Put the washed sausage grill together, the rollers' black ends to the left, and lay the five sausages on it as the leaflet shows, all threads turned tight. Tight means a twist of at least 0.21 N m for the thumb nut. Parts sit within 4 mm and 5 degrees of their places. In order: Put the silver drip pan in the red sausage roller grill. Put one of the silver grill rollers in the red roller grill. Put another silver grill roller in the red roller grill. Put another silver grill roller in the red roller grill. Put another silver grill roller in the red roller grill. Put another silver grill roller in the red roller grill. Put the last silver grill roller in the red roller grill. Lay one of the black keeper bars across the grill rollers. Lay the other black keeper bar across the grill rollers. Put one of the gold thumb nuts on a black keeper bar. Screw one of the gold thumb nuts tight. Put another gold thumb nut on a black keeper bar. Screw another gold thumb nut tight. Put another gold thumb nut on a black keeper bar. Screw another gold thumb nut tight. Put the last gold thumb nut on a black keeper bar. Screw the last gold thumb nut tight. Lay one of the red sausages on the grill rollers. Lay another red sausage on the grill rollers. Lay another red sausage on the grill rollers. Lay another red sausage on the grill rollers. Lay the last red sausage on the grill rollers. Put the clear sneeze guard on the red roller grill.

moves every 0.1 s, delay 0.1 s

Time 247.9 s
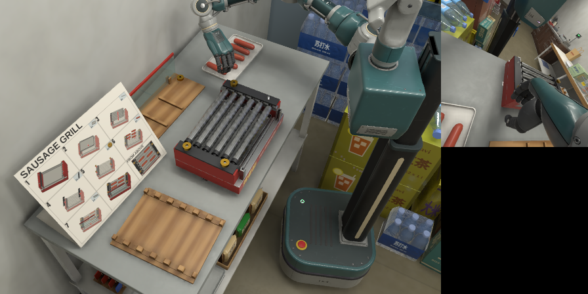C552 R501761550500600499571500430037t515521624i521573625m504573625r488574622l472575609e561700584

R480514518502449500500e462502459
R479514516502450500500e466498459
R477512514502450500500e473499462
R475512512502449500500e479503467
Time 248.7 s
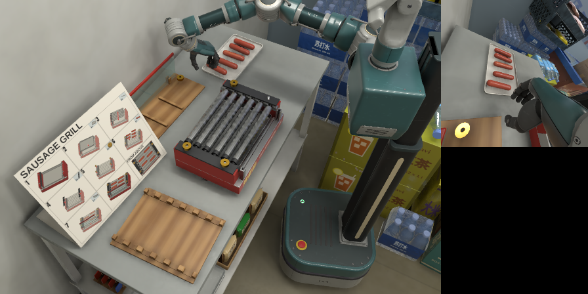C552 R481772561501600499581500558037t515521624i521573625m504573625r488574622l472575609e540702558

R468513503502449501500
R468513502502450501500
R470511501501454501500
R477508500501465502500
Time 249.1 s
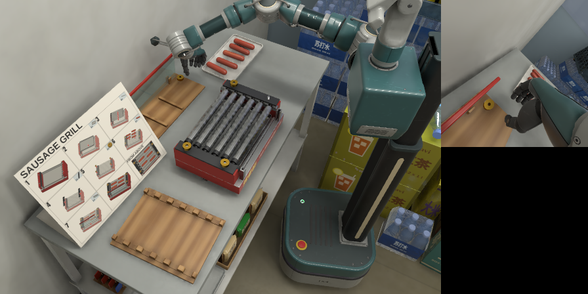C552 R469778562501600500525500597037t515521624i521573625m504573625r488574622l472575609e539702556

R485505500501476502500
R493502500501487502500
R497500499
hold
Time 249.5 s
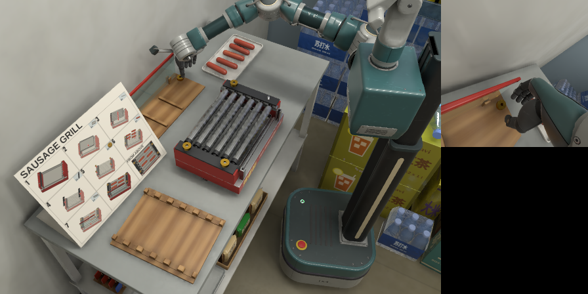C552 R463780562500600500496500600037t515521624i521573625m504573625r488574622l472575609e540702559

hold
hold
R499500500
R497502502
R494506504
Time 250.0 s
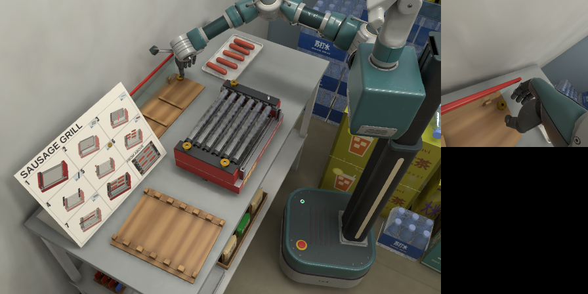C552 R463780562499600500496500600037t515521624i521573625m504573625r488574622l472575609e540702559

R493511505
R495515504
R497517502500500500500
R499515500
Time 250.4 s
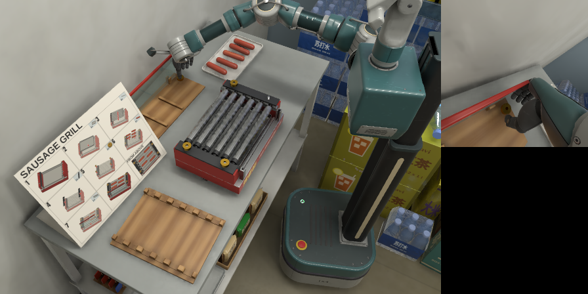C552 R460784564500600500496500600037t515521624i521573625m504573625r488574622l472575609e538706556

R500512499
R501508499
R501505500
hold
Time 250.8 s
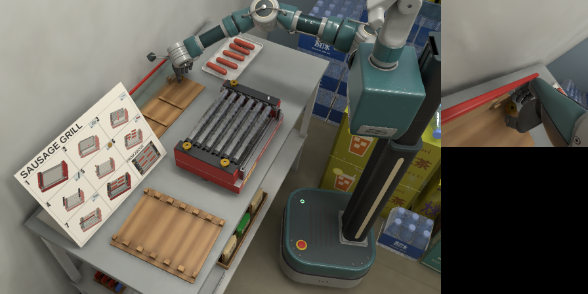C552 R459790564500600500496500600037t515521624i521573625m504573625r488574622l472575609e538710555

hold
hold
Rt500505500i500495500m500495500r500495500l500494500
Rt500511500i500490500m500489500r500489500l500489500
Rt500508500i500492500m500491500r500492500l501495500
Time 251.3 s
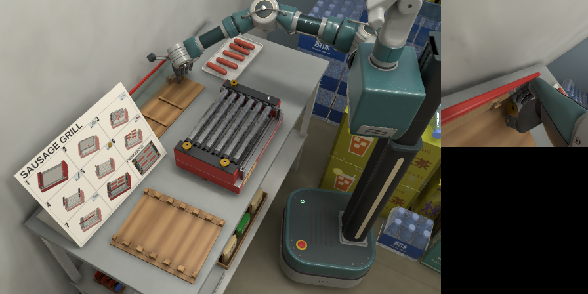C552 R459791565500600500496500600036t515521624i521572625m504573625r488573622l472574609e537710554

Rt500505499i500498499m500499499r500495500l501496500
Rt501510497i500497499m500500499r500498500
Rt501517495i499493498m501498499l500498500
Ri499491498m501496499
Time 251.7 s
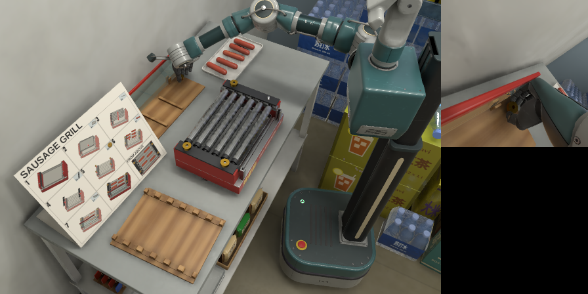C552 R459791565500600500496500600022t515530624i521566625m504567625r488564622l473566609e537710554

Rt500508498i499492498m500495499r500498500l500498500
Ri500492498m500494498l500498500
hold
hold
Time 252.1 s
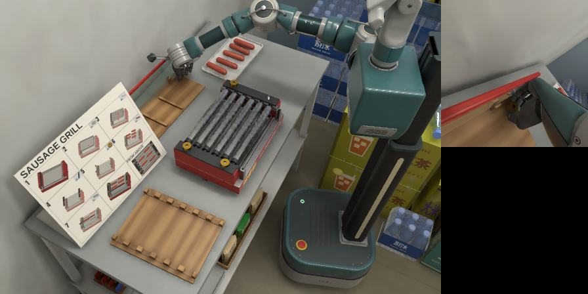C552 R459791565500600500496500600019t515531623i521565625m504566625r488562622l473564609e537710554

R502494499t501511497r500499500l500499500
R502488499
R501474499
R501462498
